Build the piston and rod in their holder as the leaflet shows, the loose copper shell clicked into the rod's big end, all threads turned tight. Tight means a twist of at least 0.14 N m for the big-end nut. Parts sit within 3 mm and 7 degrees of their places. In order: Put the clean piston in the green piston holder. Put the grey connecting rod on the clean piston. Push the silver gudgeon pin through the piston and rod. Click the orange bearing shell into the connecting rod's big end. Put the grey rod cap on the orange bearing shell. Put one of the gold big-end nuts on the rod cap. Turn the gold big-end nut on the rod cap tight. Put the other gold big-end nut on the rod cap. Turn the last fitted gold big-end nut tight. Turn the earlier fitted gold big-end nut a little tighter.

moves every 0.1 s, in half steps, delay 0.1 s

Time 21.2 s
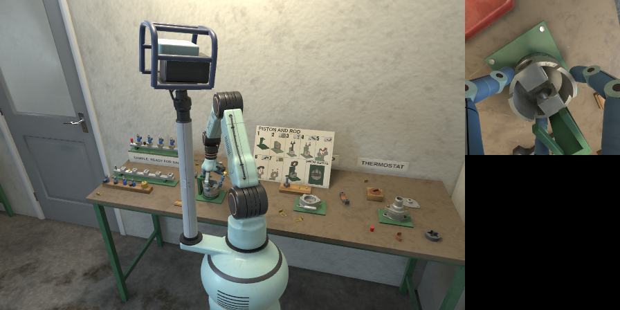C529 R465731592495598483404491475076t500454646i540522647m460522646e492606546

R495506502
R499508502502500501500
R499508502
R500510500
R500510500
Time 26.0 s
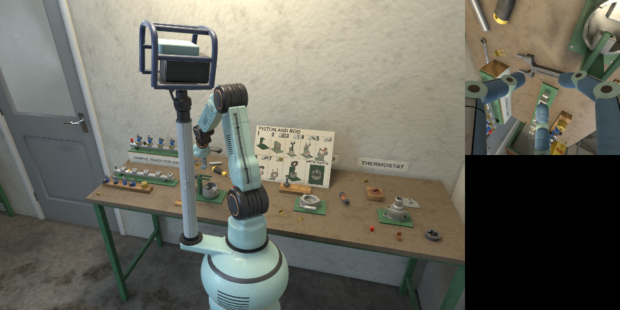C529 R450706611482589541452528417048t500467646i527516646m473516646e495592526

R434546581480462472500t500505499i493496498m507496498
R444564569461474472500t500498501i503502501m497502501
R453572556454482475500m497502501
R465566541455486484500
R471560534458486492500
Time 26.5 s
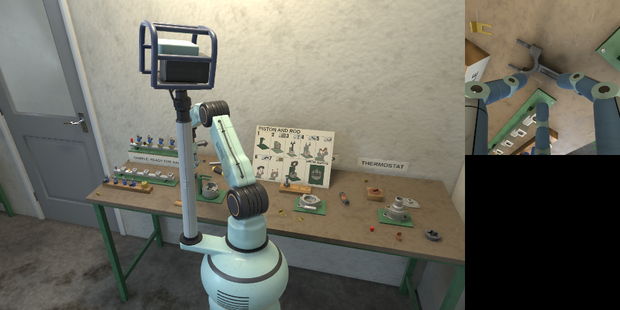C529 R435722629496600509485508402044t500469647i525515646m474515646e478617552

R481554525470490496500
R490548511484494498500
R495528502494498500500
R500510500
hold
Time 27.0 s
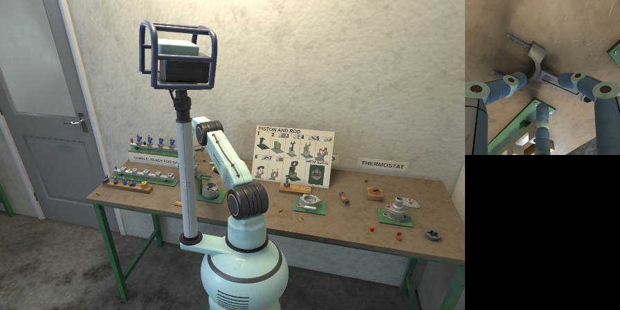C529 R431734632499599488491488401046t500469647i526515646m473515647e471645566

R500500500
hold
R500514500
R502536501
R502548501500502500500
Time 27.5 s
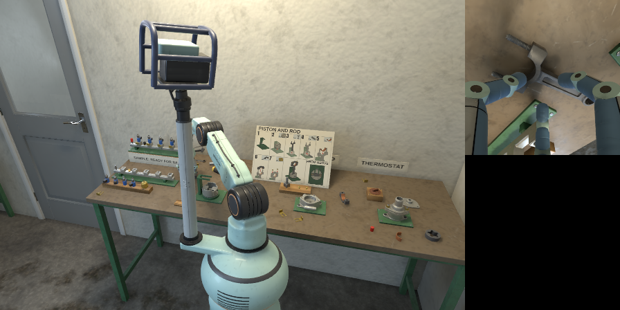C529 R431736632499599489491489401046t500469647i526515646m473515647e471645566

R500542500
R501526498
R501510498
hold
hold
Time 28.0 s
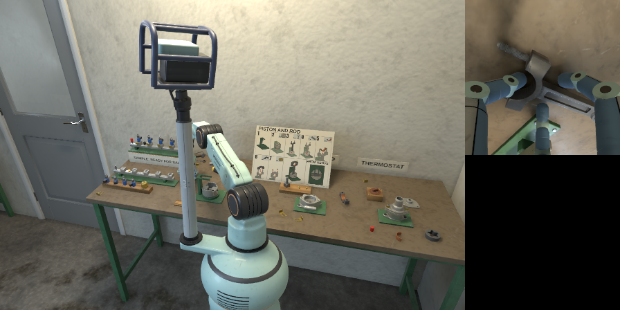C529 R432744632499599489490489401046t500469647i526515646m473515647e470649567

Rt500505500i496498500m504498500
hold
Rt500505500m504497500
Rt500505500i496498500m504497500
Rt500505500i497498500m504497500
Rt500505500i497498500m504498500
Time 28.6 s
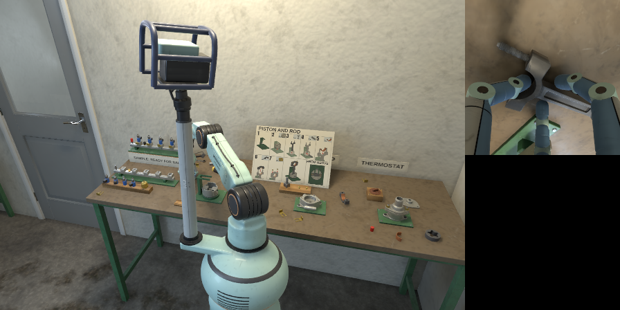C529 R432744632499599489490489401033t500476647i522513646m478512647e470649567

Rt500505500i496498500m505498500
Rt500505500i496498500m505498500
Rt500505500i496498500m504498500
Rt500500499i496498501m501500500
Rt500502499i500499500m502499499
Rt500512495i487492493m515491492
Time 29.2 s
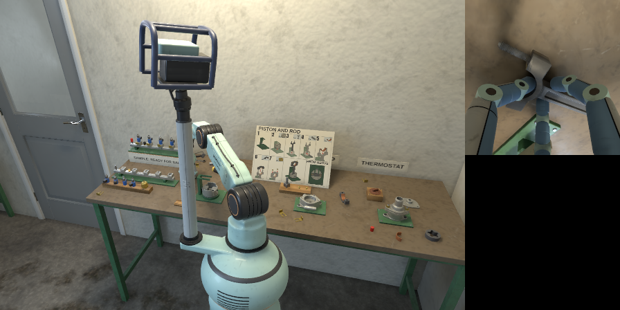C529 R432744632499599489490489401023t500482647i517510647m483510647e470649567

Rt500521490i477487485m525485484
Rt500523487i473486481m528484480
Rt500517491i477490485m524489485
Rt500513493i478491487m523492487
Ri478492487
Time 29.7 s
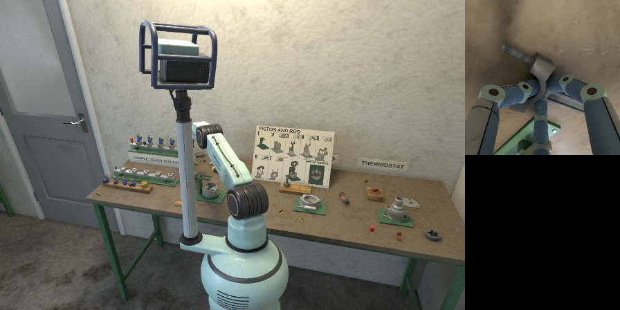C529 R432744632499599489490489401014t500487645i515506645m485506645e470649567

hold
hold
Ri477492486m524492486
hold
R500496500
Ri477493486m524493486
R500496500
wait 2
R500490500i476493486m525493486
R500478500
R500460500
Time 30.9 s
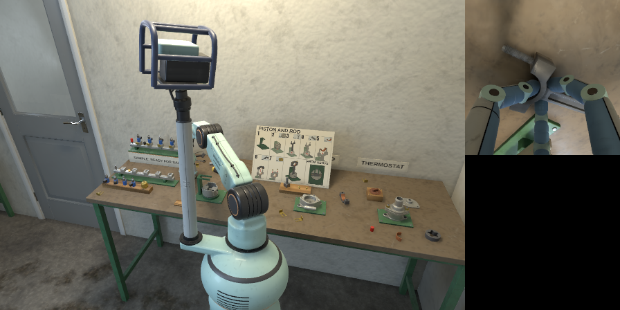C529 R432743632499599489490489401014t500488645i515507645m485507646e470649567

R501442498502502501500i474491483m527492483
R507422492508510501500t500514492i471490480m530490479
R516410484515522501500t500515491i468488477m533488476
R526412475526540505500i467487475m534487474
R532424469535552510500t500515491
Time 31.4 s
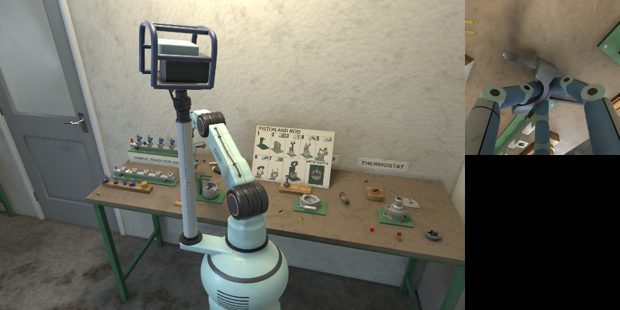C529 R434724631497600499478498403013t500490644i515508645m485508646e473633561

R536432464535556514500i466487475m534487475
R539438461533556522500t500514492i467488476
R539444461528556529500
R541450461521558531500
R543460462512560534500
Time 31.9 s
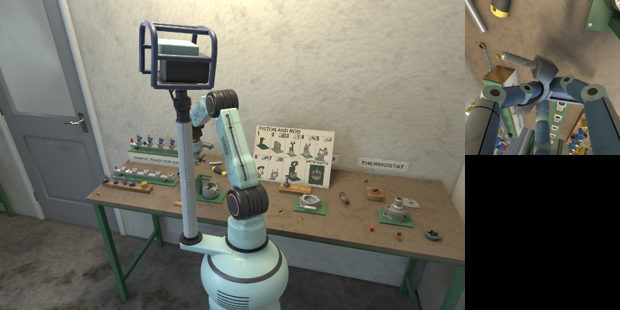C529 R443707622486593534430515430013t500490643i515508645m486508646e487602539

R543466462505560535500t500513493i467489476m533487475
R543470462500562536500
R541476461494562534500
R539482463491562533500t500512493i466490476m534487474
R538486465488562530500
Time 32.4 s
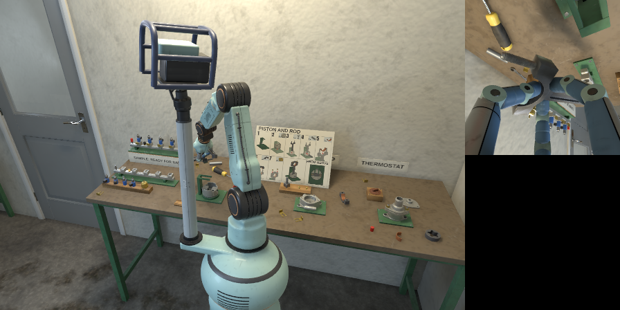C529 R454699612481586546402488481013t500490644i515508645m486508646e498590523

R535488468484562528500
R531488471480562527500t500511494m534488475
R528492476477562524500
R524492479475564523500
R519492481474564520500
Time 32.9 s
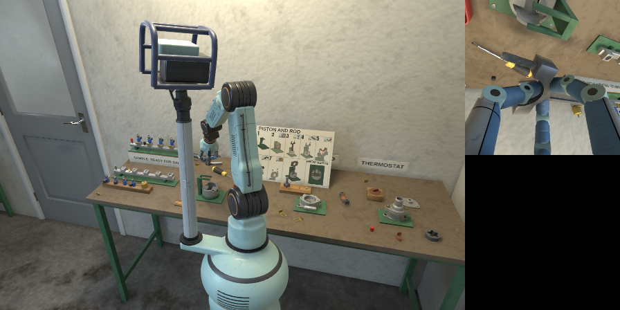C529 R463697604486590541415467542013t500490644i515508645m486508646e503587515

R519494483473562518500t500510495i465491475m534488474
R519496483471560517500
R517494487470560519500
R515494488470560519500
R515496488469560517500
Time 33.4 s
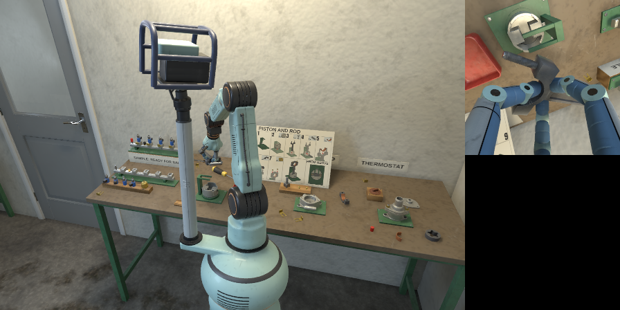C529 R469696599488597523461474589013t500490644i515508645m485508646e504587516

R515498488468558518500t500509495m535489474
R516498491468558518500
R516498491466558520500t500508496
R513498492467556522500
R513500492467556522500
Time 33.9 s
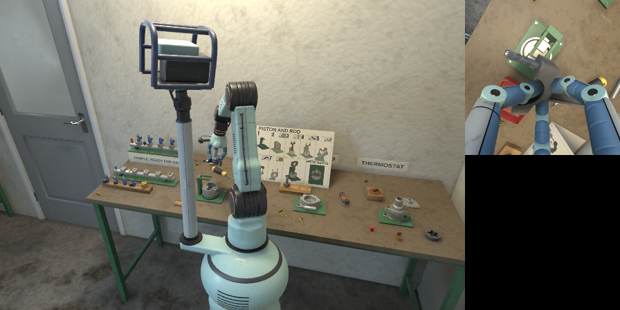C529 R472696595477597500518504598013t500490644i514509645m485508646e505589521

R513500492467556522500t500507497m536490474
R513500492468556525500
R515500493467554527500
R516500491469554529500i465490474
R514502490470556532500m537490473
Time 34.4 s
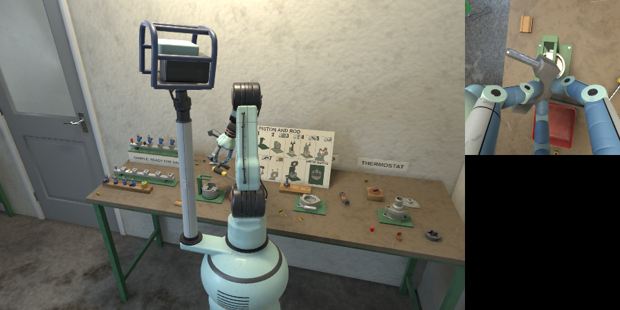C529 R475696593451587490559541569013t500490644i514509645m485508646e509591526

R515502488470554532500t500506497m537491473
R515502488472554532500
R512502489473554535500
R510504489475552536500t500505497
R506506489476552538500
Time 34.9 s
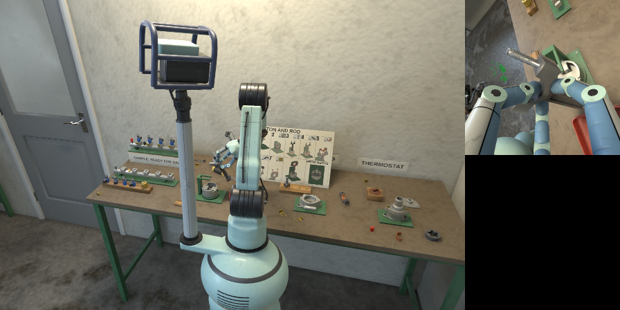C529 R478697590424565502564575519013t500490644i514510645m485508646e516593528

R498508493480550538500
R484512498486536527500t500505498
R467514503492522516500
R461512508497510509500
R465508509
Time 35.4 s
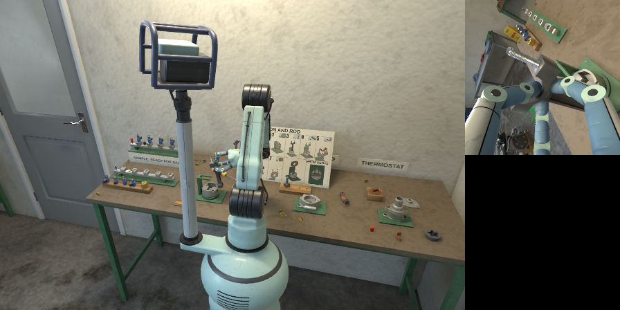C529 R473700590414545523543589488013t500490644i514510645m485508646e519595532

R482506504500500500500
hold
R501498498
hold
hold
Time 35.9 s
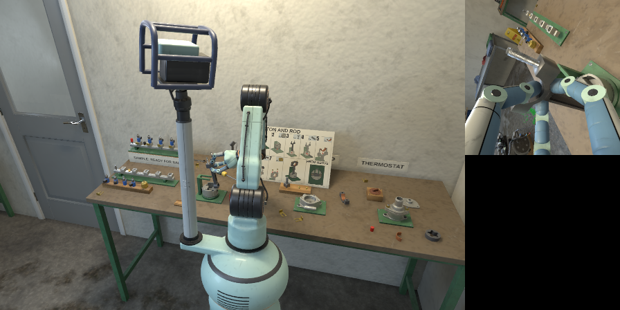C529 R470701591413544523543590488013t500490644i514510645m485508646e518596534

hold
hold
R500500500t500504498
hold
hold
hold
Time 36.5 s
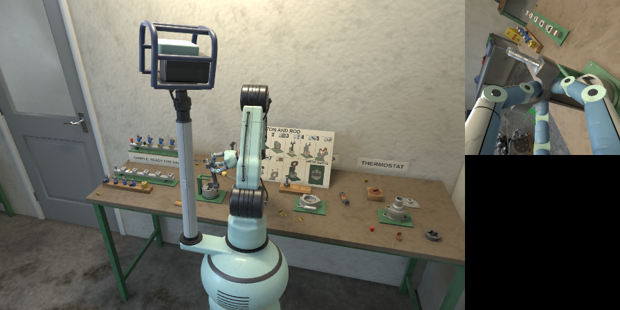C529 R469701591413544523543590488013t500490644i514510645m485508646e518596535

R488496498503496492500
R475496498505492487500
R475496500503494491500
R483498505
R491498507m538491472
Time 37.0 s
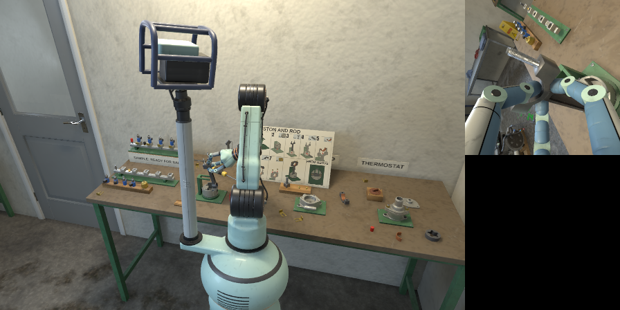C529 R465701591416549521549587492013t500490644i514510645m485508646e515595533

R495498507i465489473
R496500505
R496500505
R495500502
R494500498
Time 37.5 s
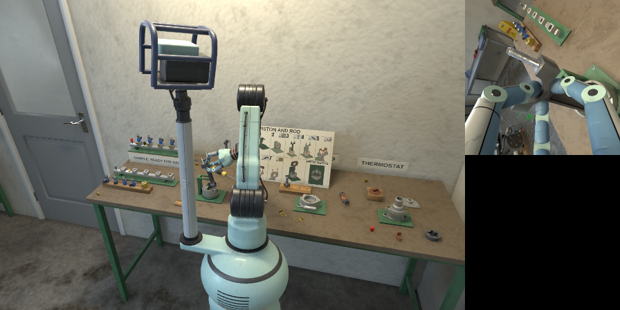C529 R464701592416549521549587492013t500490644i514510645m485508646e514595534

hold
R498498499
hold
hold
R493502502
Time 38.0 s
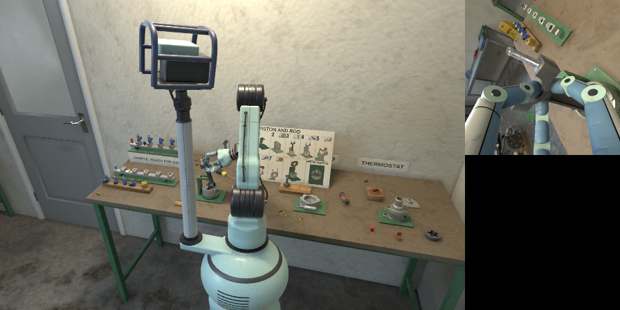C529 R463702592416549521549587492013t500490644i514509645m485508646e514595534

R486504504
R482506504
R480504503
R482502504
R486502504
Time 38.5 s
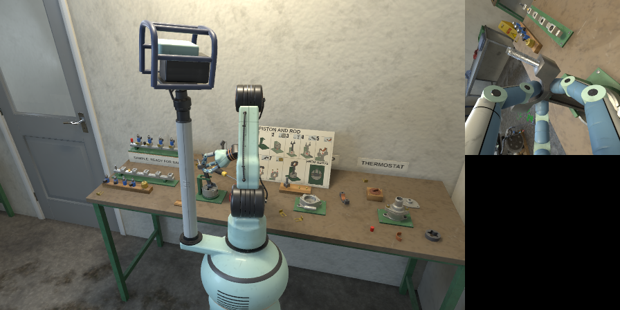C529 R459703593416549521549587492013t500490644i514509645m485508646e512596535

R493500502
R497498501
hold
R500498500502498501500
hold
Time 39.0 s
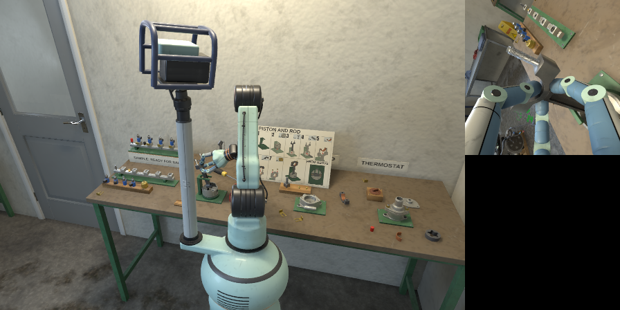C529 R456704594416550521549587492013t500490644i514509645m485508646e511597536

R500498500500500500500
hold
R503498499
R507500498501500504500
R511500498503500510500
R511500498502500511500
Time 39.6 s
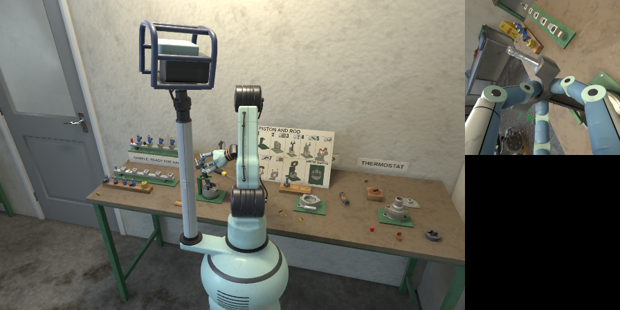C529 R457704594415548521548587493013t500490644i514509645m485508646e512597537

R511502498502500511500
R511502498503500510500
R512502496503500510500
R512502496502500511500
R511504498503500510500
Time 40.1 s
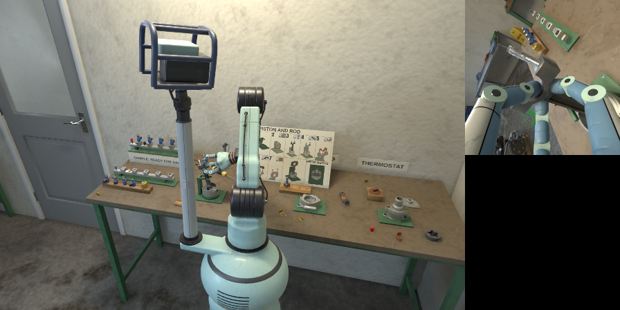C529 R460704593411539522539592495013t500490644i514509645m485508646e514600541

R511504498503500510500
R510504497501500509500
R510504497501500509500
R510504497504500508500
R510506497502500507500
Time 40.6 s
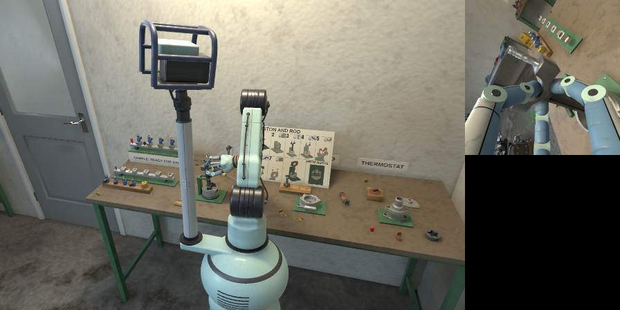C529 R463705592408531523531595497013t500490644i514509645m485508646e517604546

R510506497502500507500
R509506499502500507500
R507508498502500507500
R507508498t499504498
R504508499501500503500t499504498
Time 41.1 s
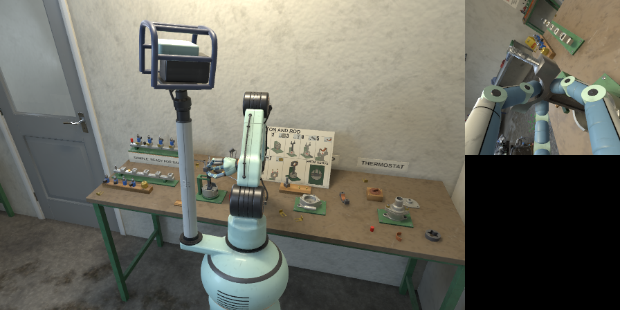C529 R465707592406524523525597499013t500490644i514509645m485508646e520608550

R503508499501500503500t499504498
R503510499t499504498
R502510501t499504498
R502508501t499504498
R500506500t499504498
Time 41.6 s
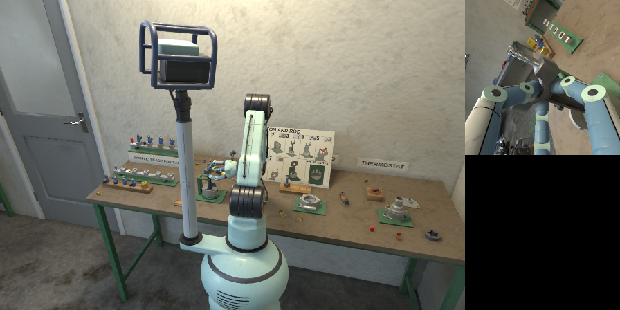C529 R466710591405523523523597499013t500490644i514509645m485508646e521611553

R500498500t499505498
Rt499505498
Rt499505498
Rt499505498
Rt499505498
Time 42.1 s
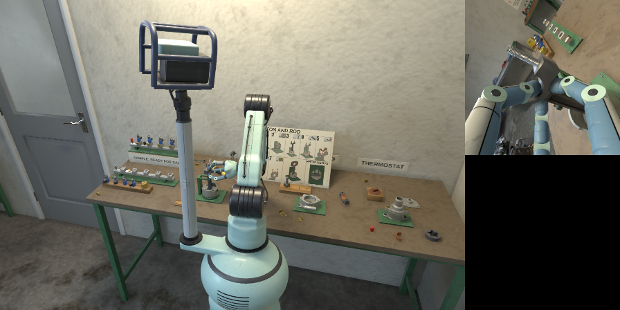C529 R466710591405523523523597499013t500490645i514509645m485507646e521612553

Rt499505498
Rt499505498
R500496500503500499500t499505498
R498494499
R498498499503500499500t499504498
R500504500t499504498
R502506501t499504498
R500498500
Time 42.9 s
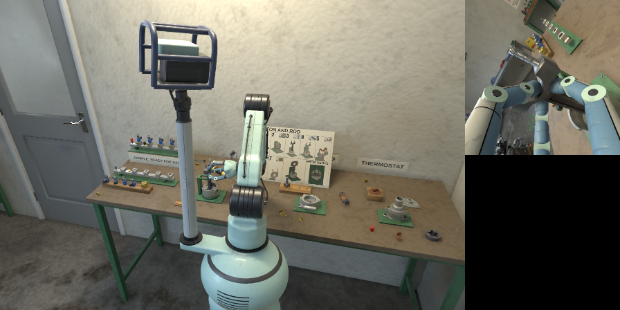C529 R465710591406523523524597501013t500490645i514509645m485507646e521611553

Rt499505497
hold
Rt499504498
Rt499504498
Rt499504498
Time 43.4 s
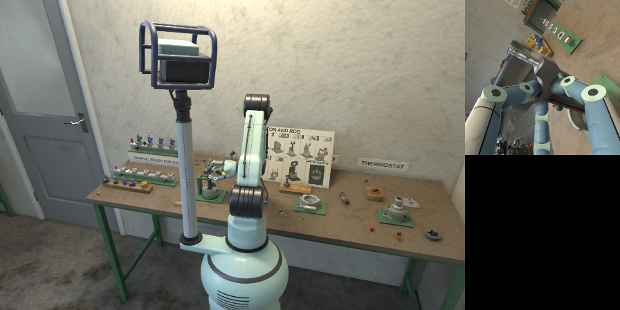C529 R465710591406523524524597501013t500490645i514509645m485507646e521611553

Rt499500500i475493484m527495484
Ri507504499m493504499
hold
Ri507504499m493504499
R502502501i507503498m492504499
Ri510505500m490506501
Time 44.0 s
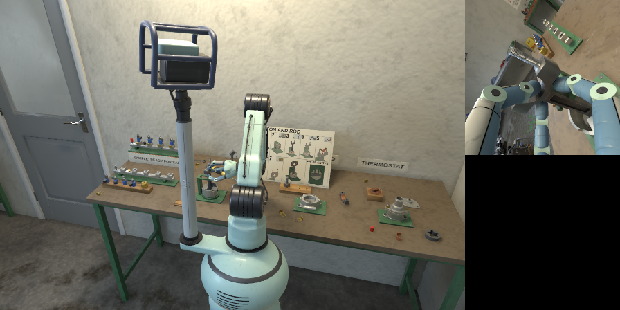C529 R465710591406523524524597501024t500489645i520513644m478511645e521611552

Ri509505501m493504501
Ri506503502m496502502
Rm499500501
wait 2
R503492499
R508484496
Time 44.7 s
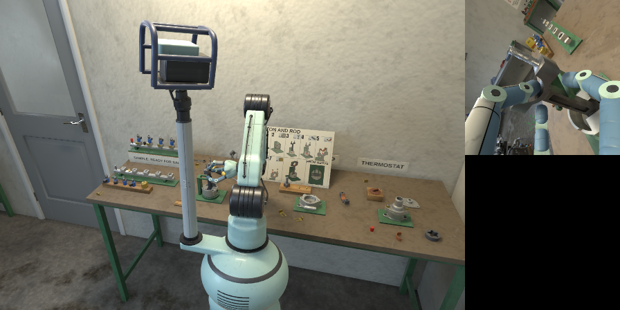C529 R465710591406523524524597501037t500489645i530518645m470515646e521611553

R527486490
R547492487i499499501m500501500
R548496489
R537498492i500499502
R518500496
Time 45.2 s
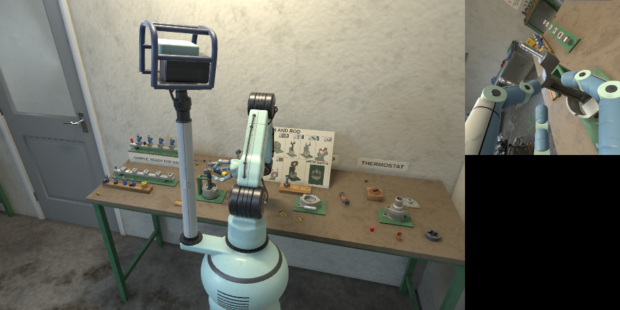C529 R474707589406523524524597501036t500489645i529518645m471516646e526609549

R505500498i500500501
R500500500
hold
R502500501t500486502i497498500m503499501
R511500498t500478502i499499500m501500501
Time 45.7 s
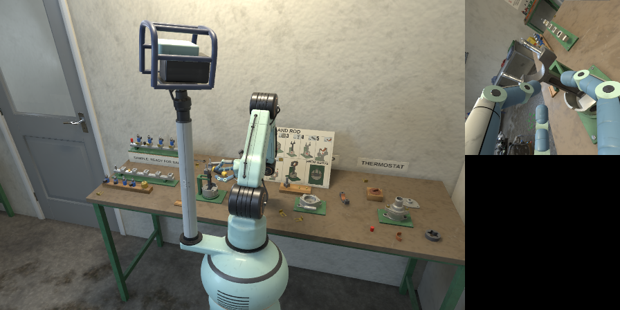C529 R476707588406523524524597501036t500489645i530517647m471516646e527609549

R522500493
R534504488499500496500
R541512485495500490500
R542524483491500478500t500499500
R539536480489500464500
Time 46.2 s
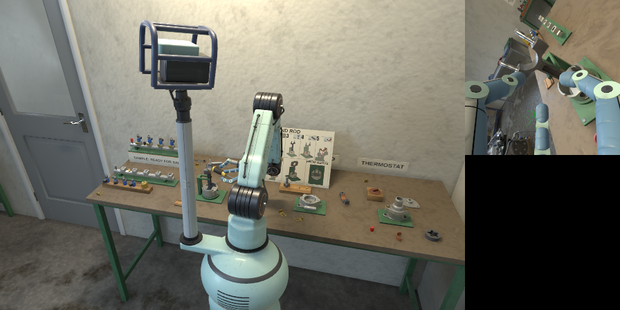C529 R485709585407529523530596498049t500468647i528516647m472516647e531608547

R533544478487500457500
R529546476488502456500
R526544480491504459500
R523540483492504461500
R520532486494502468500
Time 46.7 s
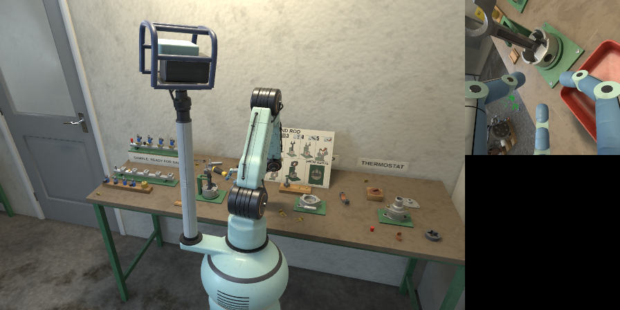C529 R494722579425563520562577489049t500467647i528516647m472516647e529601538

R515524488496502475500
R509516493498502482500
R506512496498502489500
R503506497
hold
